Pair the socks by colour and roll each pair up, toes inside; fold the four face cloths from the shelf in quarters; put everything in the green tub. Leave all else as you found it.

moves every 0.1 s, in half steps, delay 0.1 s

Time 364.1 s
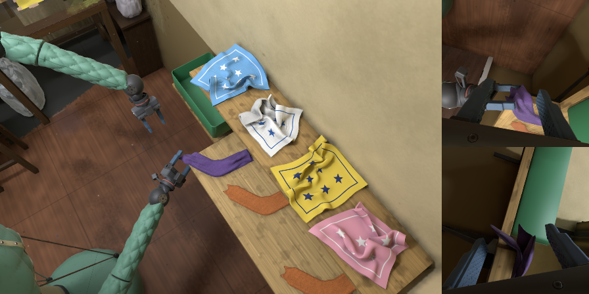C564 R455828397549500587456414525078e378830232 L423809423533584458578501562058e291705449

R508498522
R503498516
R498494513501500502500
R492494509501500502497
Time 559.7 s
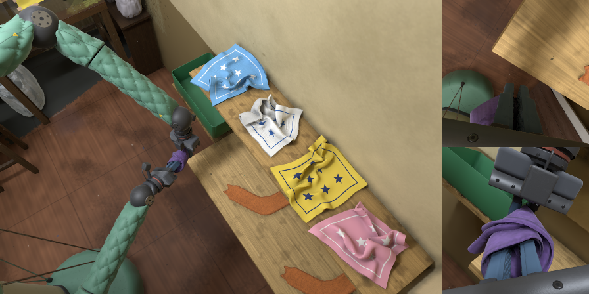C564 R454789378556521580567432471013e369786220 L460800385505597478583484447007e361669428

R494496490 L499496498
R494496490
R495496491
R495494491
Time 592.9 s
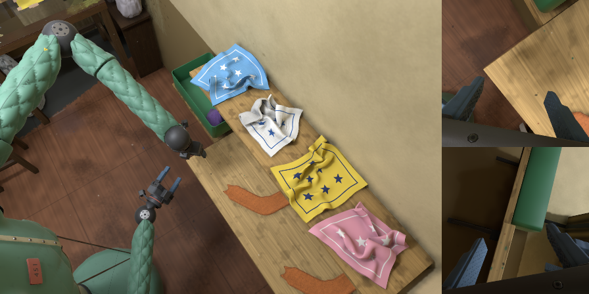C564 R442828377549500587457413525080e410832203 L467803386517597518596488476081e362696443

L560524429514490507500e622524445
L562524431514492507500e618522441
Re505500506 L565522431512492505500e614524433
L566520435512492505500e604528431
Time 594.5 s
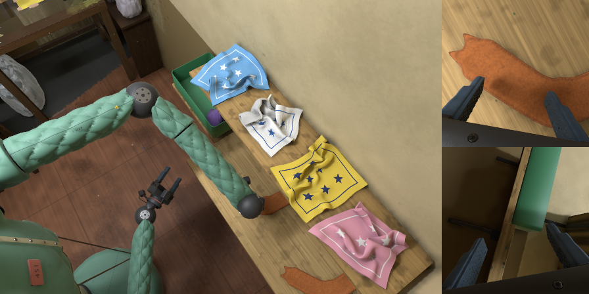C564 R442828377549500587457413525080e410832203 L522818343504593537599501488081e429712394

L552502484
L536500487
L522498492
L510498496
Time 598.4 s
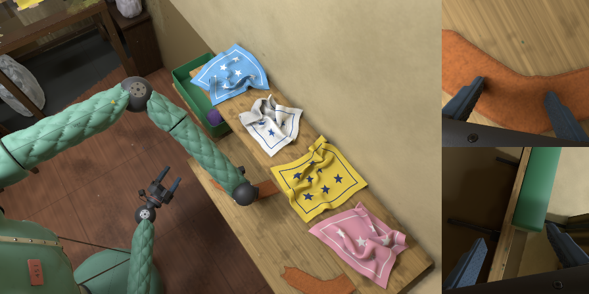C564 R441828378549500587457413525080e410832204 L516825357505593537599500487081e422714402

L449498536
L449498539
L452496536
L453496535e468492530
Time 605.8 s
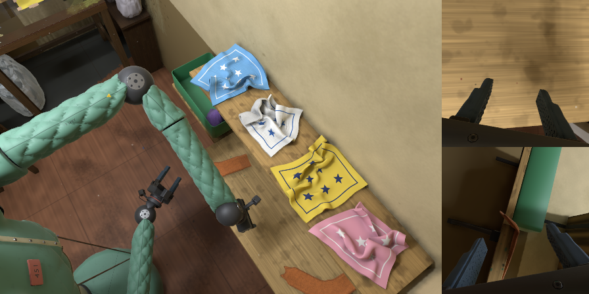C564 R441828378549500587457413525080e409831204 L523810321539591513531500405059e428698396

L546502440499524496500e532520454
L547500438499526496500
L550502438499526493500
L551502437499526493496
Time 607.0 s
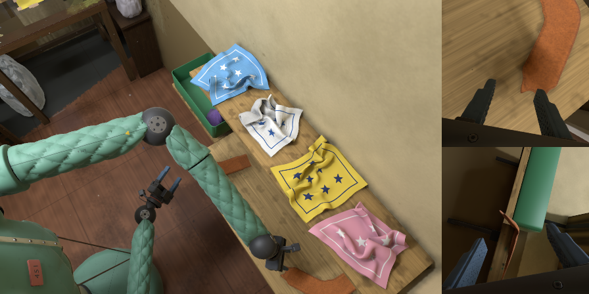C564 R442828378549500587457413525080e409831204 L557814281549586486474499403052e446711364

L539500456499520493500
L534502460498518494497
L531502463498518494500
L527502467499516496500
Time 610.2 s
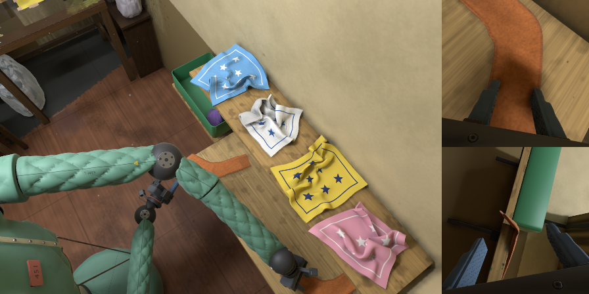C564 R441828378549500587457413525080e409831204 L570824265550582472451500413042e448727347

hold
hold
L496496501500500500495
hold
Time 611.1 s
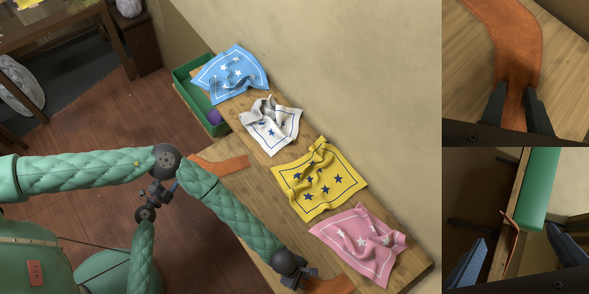C564 R441828378549500587457413525080e409831204 L571825265550582472451500413025e448727347

hold
L496496501500500500495
hold
hold
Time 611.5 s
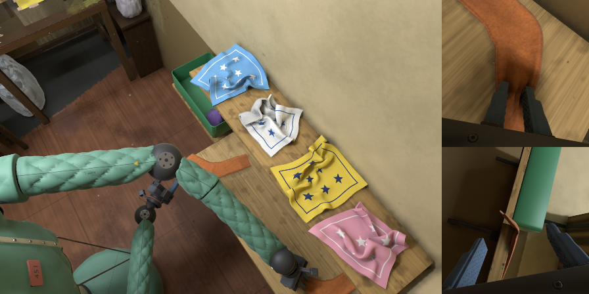C564 R441828378549500587457413525080e409831204 L571825266549582472451500413020e448727347

hold
L497496500502500499494
hold
hold
hold
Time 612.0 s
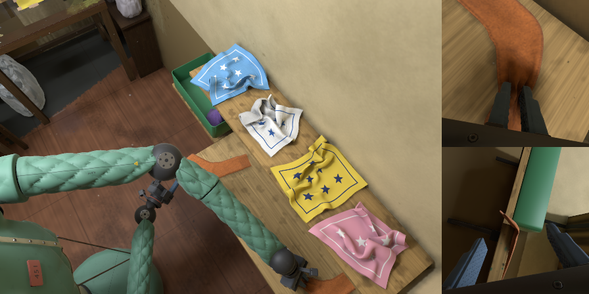C564 R441828378549500587457413525080e409831204 L571825265550582472451501413014e448727347

L496496501500500500496
hold
L497496500500500500497
hold
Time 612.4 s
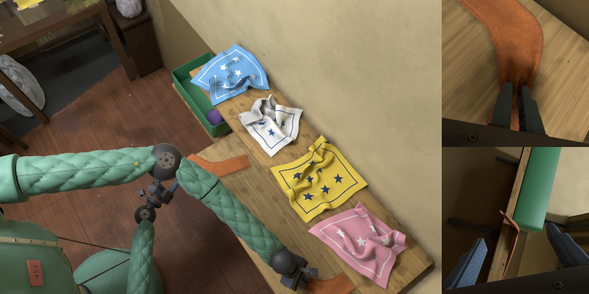C564 R441828378549500587457413525080e409831204 L571825266550582472451501413005e448727347

hold
L496496501500500500495
hold
hold
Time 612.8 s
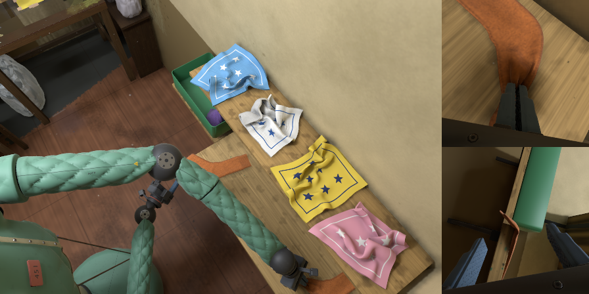C564 R441828378549500587457413525080e409831204 L571825266549582472451500413003e448727347

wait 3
L497494500
L496488501
L493480504
L491468508
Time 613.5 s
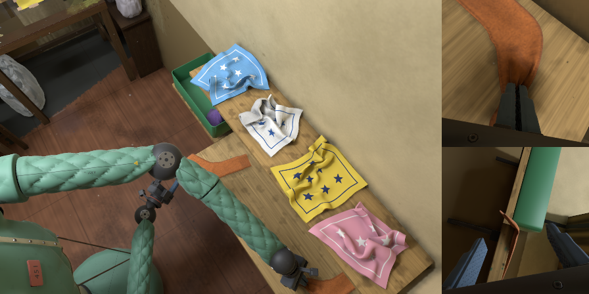C564 R442828378549500587457413525080e409831204 L570824266549582472451500413003e448727347

L489458512e500478516
L488452513
L488450513
L488452513
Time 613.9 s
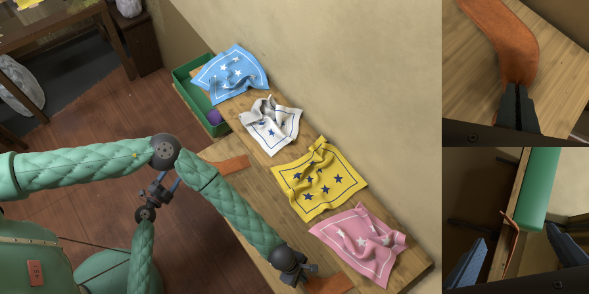C564 R441828378549500587457413525080e409831204 L569814269550582473451501413003e448718353

L489454512
L489464509
L492474507
hold
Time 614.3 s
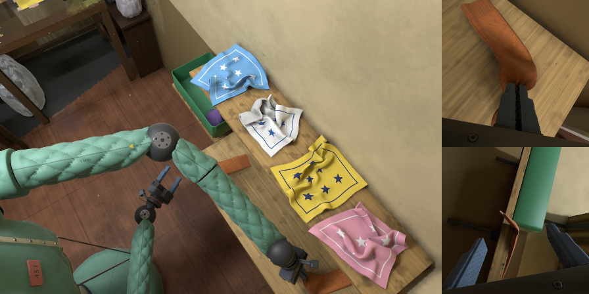C564 R441828378549500587457413525080e409831204 L567808270549582472451500413003e448714357

hold
hold
L496496501
hold
hold
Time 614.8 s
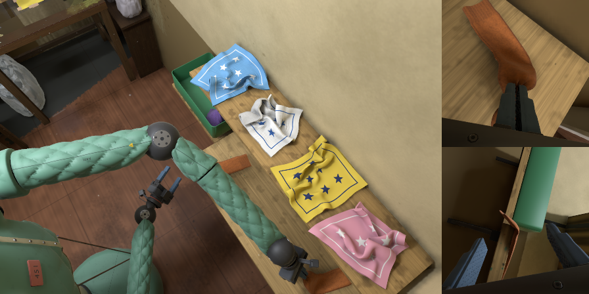C564 R442828377549500587457413525080e409831204 L567807271549582472451500413003e447713358

L492496507
L488494513
L483494523
L476494531
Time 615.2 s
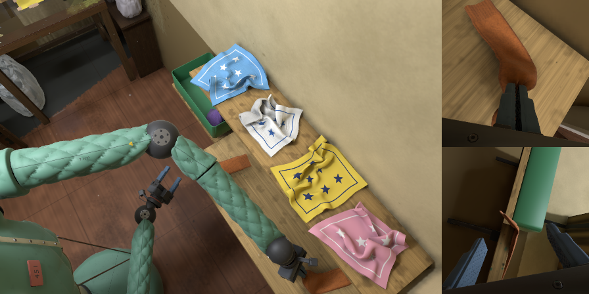C564 R441828378549500587457413525080e409831204 L566807272549582472451500413003e447712359

L470492545
L465490551e481492548
L459490559e478486554
L456492562
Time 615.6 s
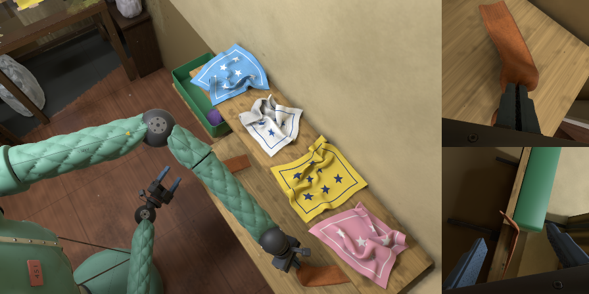C564 R441828378549500587457413525080e409831204 L560806282550582473451501413003e442708372

L453490567
L449492573
L449490578e458490571
L446492578e455492570
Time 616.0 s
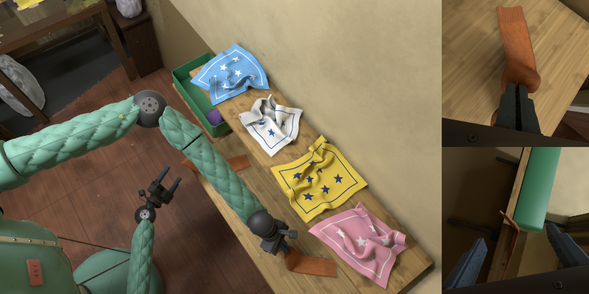C564 R441828378549500587457413525080e409831204 L552805295550582473451501413003e436705383

Re505502506 L443492581e452490570
L445492580e450494567
L446490581e449490563
Re502500506 L445498577e450496559
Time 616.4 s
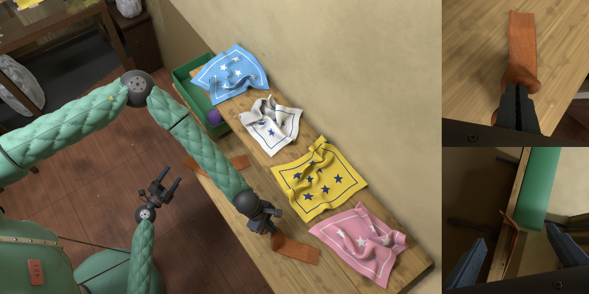C564 R442827378549500587457413525080e409831204 L541803312550582473451501413003e426701399

L446496575e452490555
Re509512508 L446502573e448500553
L451492572e447494551
L445496574e444494551
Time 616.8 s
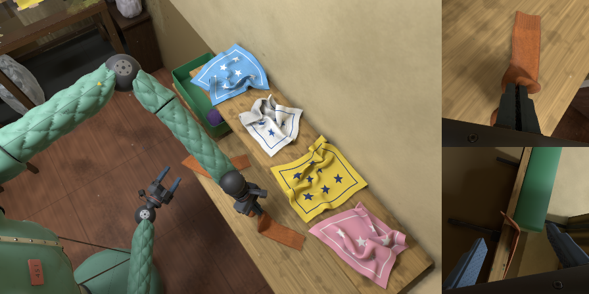C564 R441828378549500587457413525080e410832204 L530804328550582472451501413003e414699412

L438500575e438498551
L435498580e434494552
L432498580e428490551
L430498579e430492547
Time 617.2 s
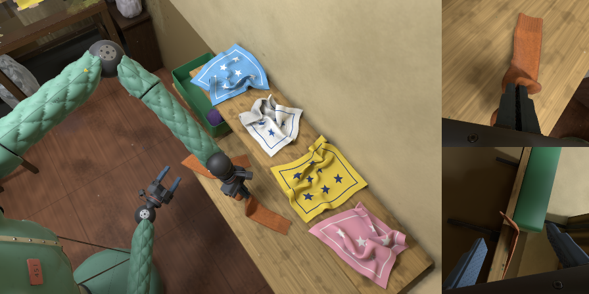C564 R441828378549500587457413525080e409831204 L517803345550582472451501413003e400696424

L428498578500500500500e426490546
L429496577e429490540
L434500567e431492536
L437498562e438492529
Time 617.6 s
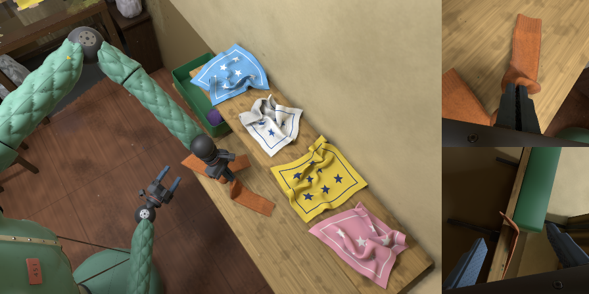C564 R441828378549500587457413525080e409831204 L503803362550582472451500413003e383693434

L442498552
L445496547
L449500539e445516521
Re507506508 L449502533e436534524
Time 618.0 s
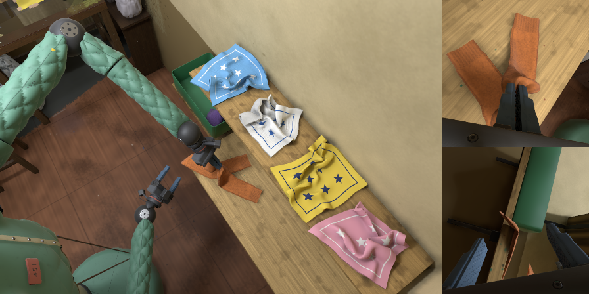C564 R441828378549500587457413525080e409830204 L489803376550582472451500413003e365692442

L447504530
L445504529
L446504523
L446510520
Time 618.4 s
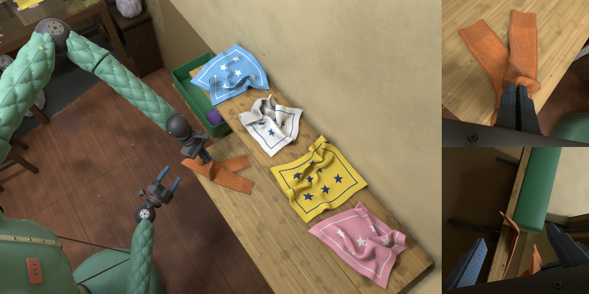C564 R441828378549500587457413525080e409831204 L479804382550582472451500413003e354696446

L449508518
L453508516e466504506
L461506513e470508505
L468506509e467520505
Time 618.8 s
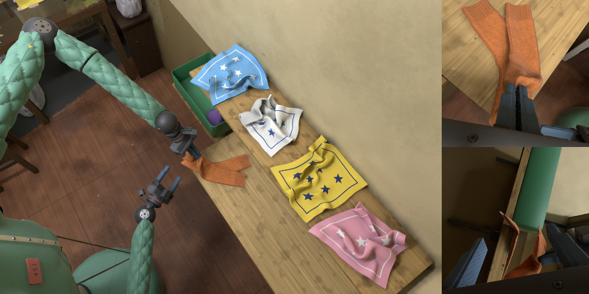C564 R441828378549500587457413525080e409831204 L468807387550582472451500413003e341697448

L477504504e470526505
L486500502e483524502
L493500498
L497498497
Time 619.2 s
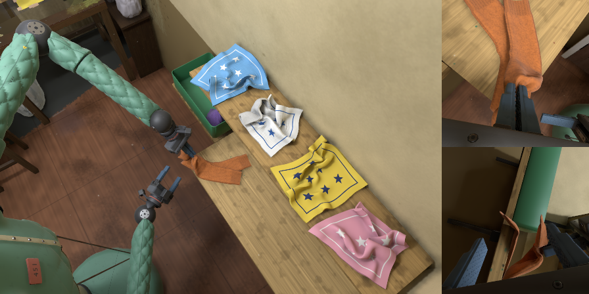C564 R441828378549500587457413525080e410832204 L463808389550582472451500413003e336701449

hold
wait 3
L500498494
hold
hold
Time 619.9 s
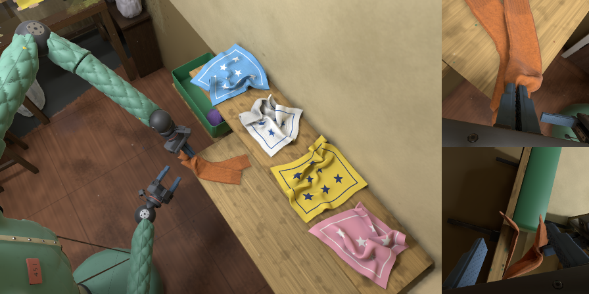C564 R441828378549500587457413525080e410832204 L464808388550582472451500413003e336701449

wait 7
L500500497
L502502496
L502506496
L503512495
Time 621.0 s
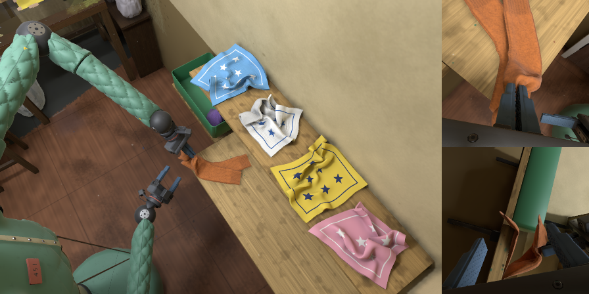C564 R441828378549500587457413525080e410832204 L464809388550582472451500413003e337702449

L503516495
L503520495
L503522495
L506522495
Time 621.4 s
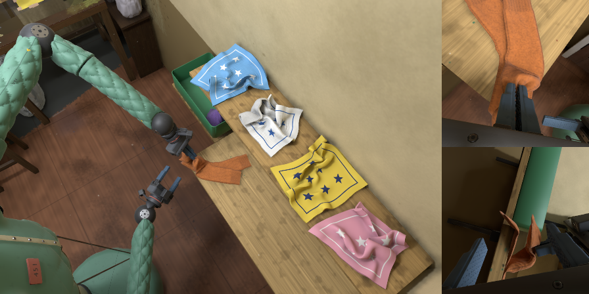C564 R441828378549500587457413525080e410832204 L465813388550582472451500413003e339705448

L506522495e523510496
L505522493
L505522496
L503520495
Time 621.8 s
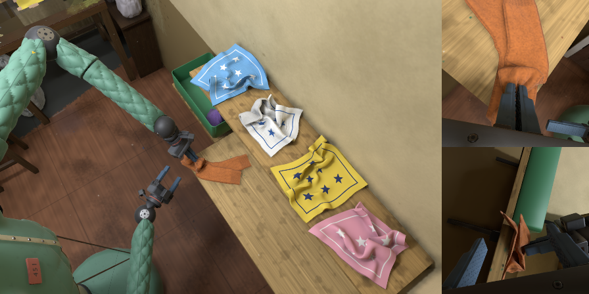C564 R441828378549500587457413525080e409831204 L466818387550582472451500413003e342707448

L503516495
L503514495
L502510496
L500504497
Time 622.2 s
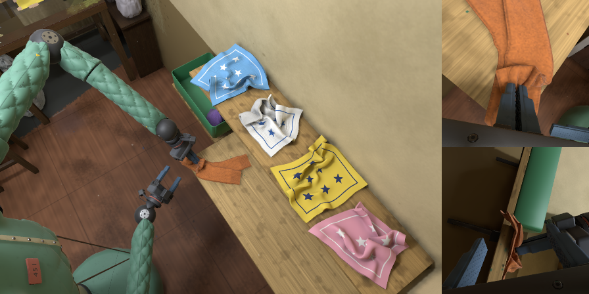C564 R441828378549500587457413525080e409831204 L467822387550582472451500413003e343709447

L500500497
hold
hold
hold
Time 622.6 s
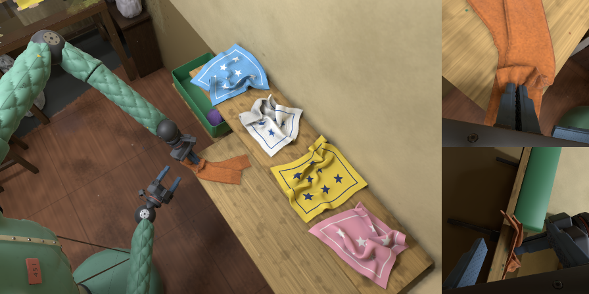C564 R441828378549500587457413525080e409831204 L467823387550582472451500413003e344710447

hold
L496498498
L494498500
L493498501
L490496501
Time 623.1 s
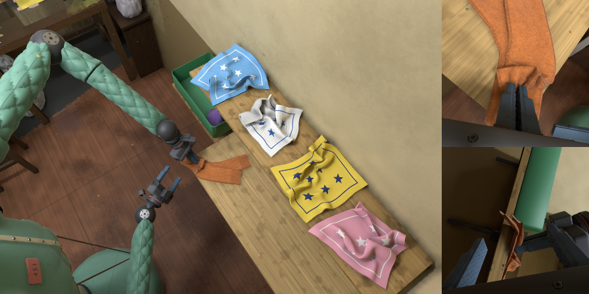C564 R441828378549500587457413525080e409831204 L466823388550582472451500413003e343710447

L489496502
L489496502
L493498501
L494498500500500500510
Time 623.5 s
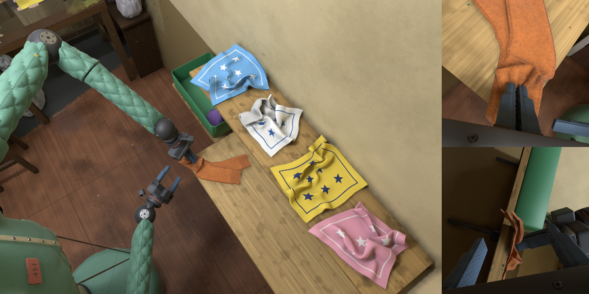C564 R441828378549500587457413525080e409831204 L464823389550582472451500413003e341709448

L496498498500500500505
L499496498500500500509
hold
hold
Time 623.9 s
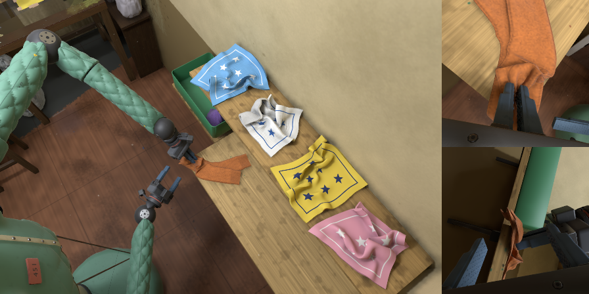C564 R441828378549500587457413525080e409831204 L464823389550582472451500413012e340709448

L499498496
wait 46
L499496496500500500506
hold
hold
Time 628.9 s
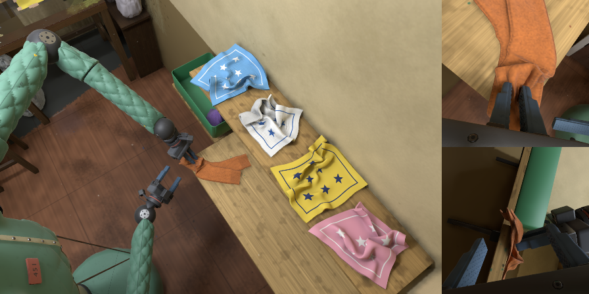C564 R441828378549500587457413525080e409831204 L464823389550582472451500413018e340709448

L499498498
hold
hold
hold
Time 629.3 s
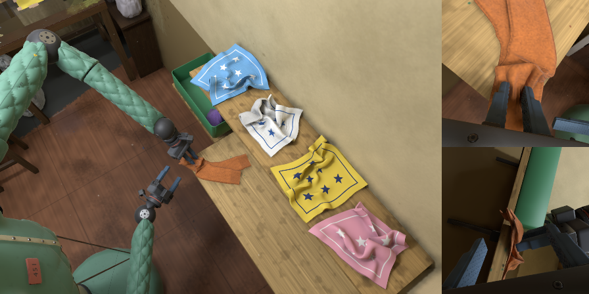C564 R441828378549500587457413525080e409831204 L464823389550582472451500413018e340709448

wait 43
L499496496500500500506
Le514494498
hold
hold
hold
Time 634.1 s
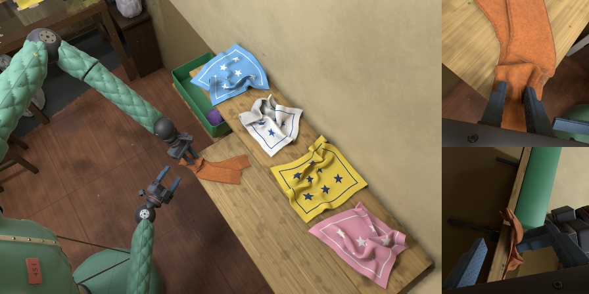C564 R441828378549500587457413525080e409831204 L464823389550582472451500413024e341708448

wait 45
L499498496501500502506
hold
hold
hold
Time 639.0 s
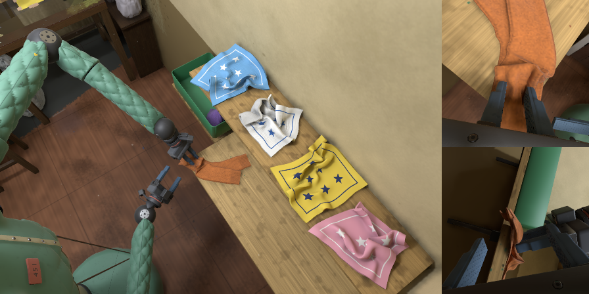C564 R441828378549500587457413525080e409831204 L464823389549582472451500413030e341708448

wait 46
L499496498502500499503
L497492500
L493486501
L490474504
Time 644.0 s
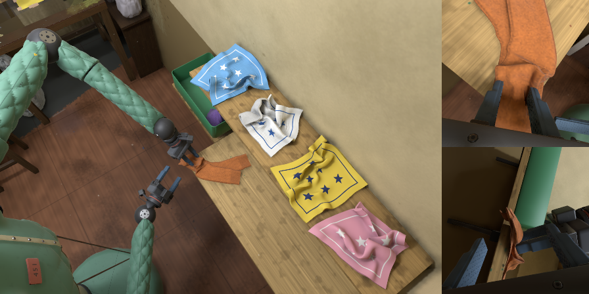C564 R441828378549500587457413525080e409831204 L464822389550582472451500413033e340708448

L487466506500500500504
L484460509
L482460510500500500503
L481462511
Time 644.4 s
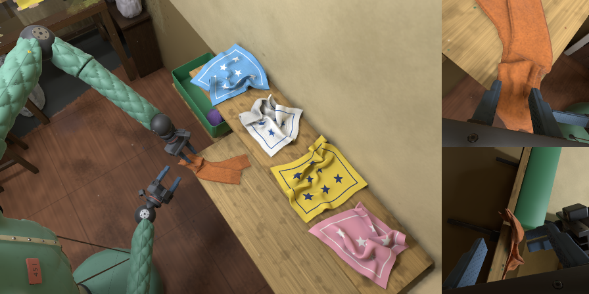C564 R441828378549500587457413525080e409831204 L461817391550582472451500413037e336705449

L478464511500500500503e476482502
L476466515499500498500e469480503
L473468518497498497503
L469468519495498494500
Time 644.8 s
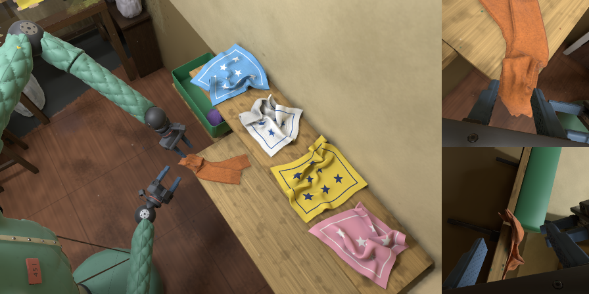C564 R441828378549500587457413525080e409831204 L457810394550582472451500413043e328701450

L463466521492498494504
L458466528489498491500
L458466528488498489503
L454466529485498486500
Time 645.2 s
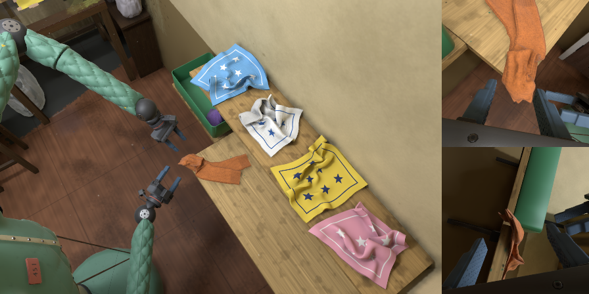C564 R441828378549500587457413525080e409831204 L450803400555578468452498412050e314700450

L452464531485496486503
L451466532484496485500
L454466532484496485504
L454468532484496485500
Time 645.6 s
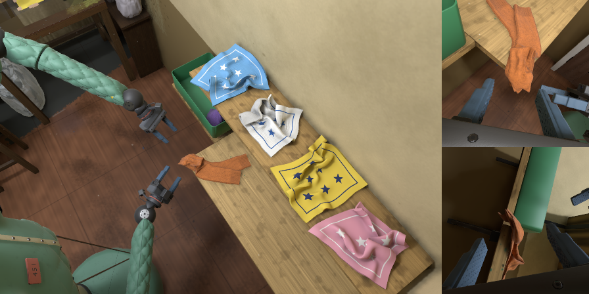C564 R441828378549500587457413525080e409831204 L440797407563568462454493412056e294703447

L455468531484496485503
L460472527487498485500
L464474523488498486503
L469478519488498489500
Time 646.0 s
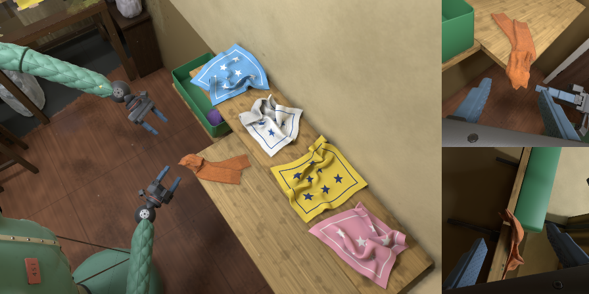C564 R441828378549500587457413525080e410831204 L430790415571555457455488411066e274708442

L473482515489498491504
L482486510493498492500
L488490505
L496492501499500498500
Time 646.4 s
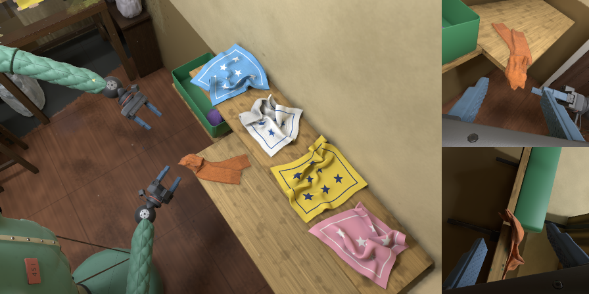C564 R441828378549500587457413525080e410831204 L425788418575548455456485412070e269708440

hold
hold
hold
R501496502
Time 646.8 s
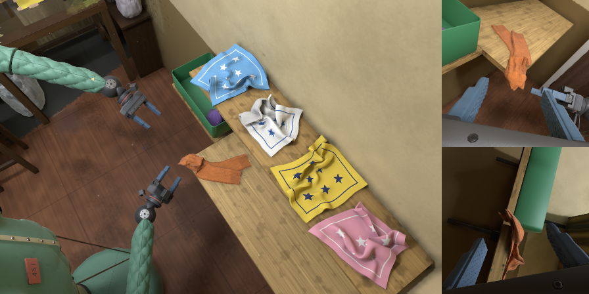C564 R441828378549500587457413525080e410831204 L425787419575547454456485412070e269708439

R504496505
R508498509
R510498512
R516496518
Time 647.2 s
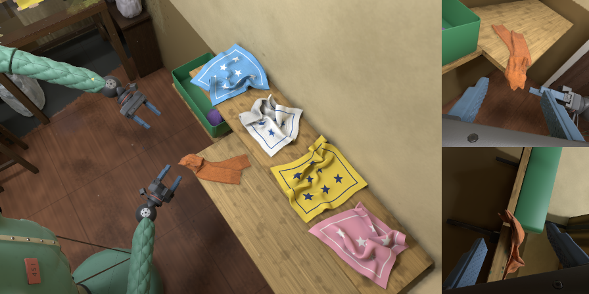C564 R442828380549500587457413525080e410831205 L425787419575547454456485412070e269708439

R517496523
R519496526
R518496527e519498537
R519496528e520498538
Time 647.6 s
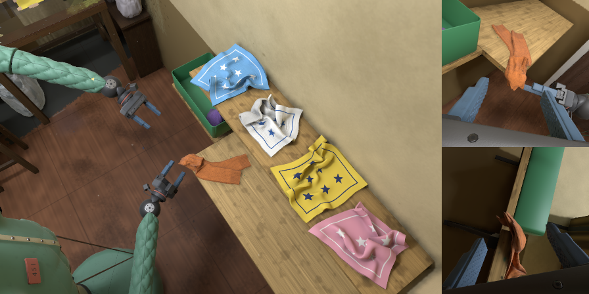C564 R446828385549500587457413525080e412831210 L425787419575547454456485412070e269708439

R519498528e517498538
R518496527e513496539
R514496525e510496536
R512496524e509496535
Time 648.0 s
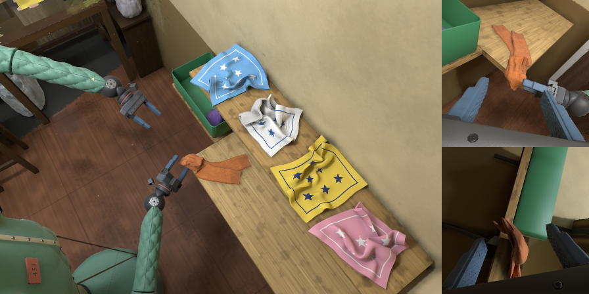C564 R450828391549500587457413525080e415830216 L425787419575547454456485412070e269708439

R510498521e507498533
R506498516e505498527
R500496513500500500497e502498524
R498494510500500500497e500498521
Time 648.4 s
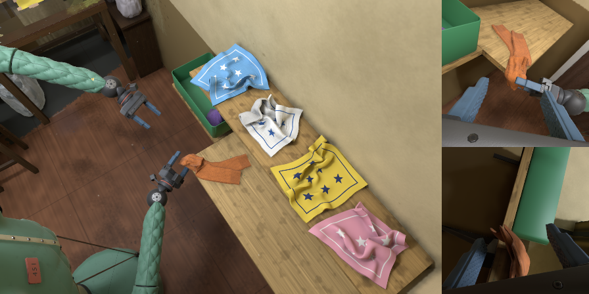C564 R452828396549500587457413525080e416830222 L425787419575547454456485412070e269708439

R492496507501500502500e496500517
R490496504503500503500
R489496502503500503497
R490492504503500503500
